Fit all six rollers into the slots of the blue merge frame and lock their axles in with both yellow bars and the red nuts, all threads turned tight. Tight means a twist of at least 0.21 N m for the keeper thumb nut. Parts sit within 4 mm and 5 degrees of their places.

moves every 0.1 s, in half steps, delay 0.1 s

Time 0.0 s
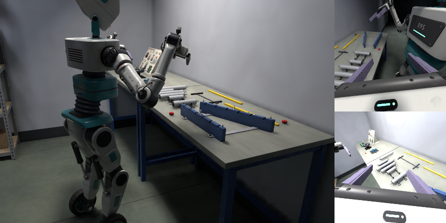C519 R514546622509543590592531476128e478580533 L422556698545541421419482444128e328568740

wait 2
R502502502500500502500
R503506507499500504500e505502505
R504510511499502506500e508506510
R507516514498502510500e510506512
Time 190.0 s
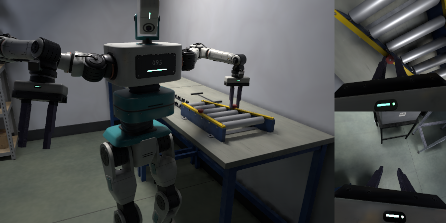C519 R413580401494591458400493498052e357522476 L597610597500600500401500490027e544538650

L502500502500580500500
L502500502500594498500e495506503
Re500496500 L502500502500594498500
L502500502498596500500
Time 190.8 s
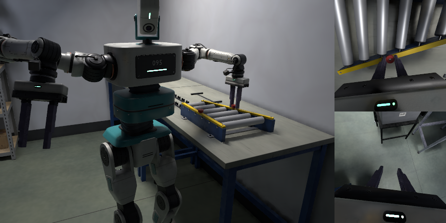C519 R413579401494591458400493498052e357522476 L597610598500600499441501581029e544539651

L498500500500504500500
hold
L498500500500504500515
hold
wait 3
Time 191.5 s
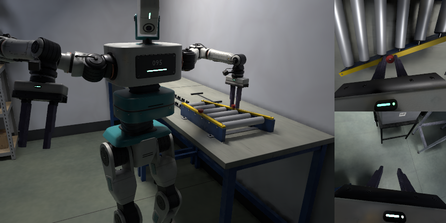C519 R413580401494591458400493498052e357522476 L597610597501600500443501582032e544538651

hold
hold
hold
L500480500
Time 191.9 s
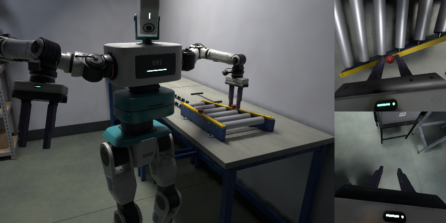C519 R413580401494591458400493498052e357522476 L597610597500600500444500583043e544538651

L506460501500500498526
L531448508504500491500
L558444516506500481500e511498496
L579440523508500473500e511502498
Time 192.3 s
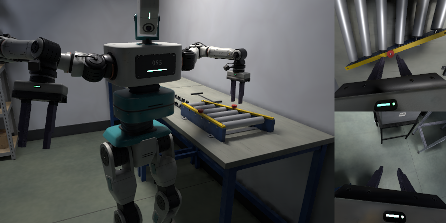C519 R412580401494591458400493498052e357522476 L602601599506600502444502583045e544537650

L588438526508500469500e515500495
L588440526508500469500e515496495
L581446525510500471500e515496495
L561456519509500477500
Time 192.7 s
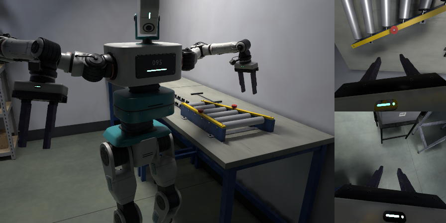C519 R413580401494591458400493498052e357522476 L620588604527596507446509583069e547537650

L540472512505500485500
L521486506
L506496501
hold
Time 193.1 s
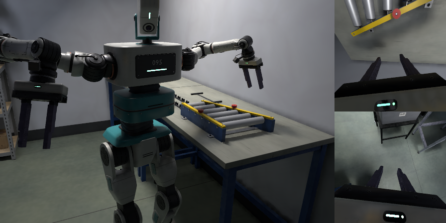C519 R413580401494591458400493498052e357522476 L628583607536593511446511584069e549536649

hold
hold
hold
hold
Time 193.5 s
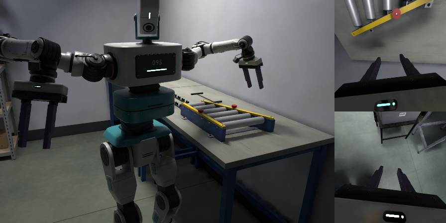C519 R413580401494591458400493498052e357522476 L628583607536593511446511584069e549536649

hold
hold
hold
hold
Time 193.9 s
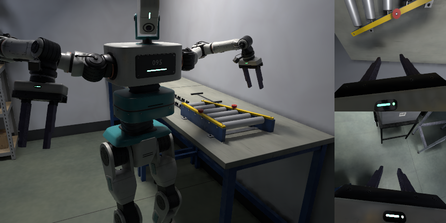C519 R412580401494591458400493498052e357522476 L628583607536593511446511584069e549536649

done
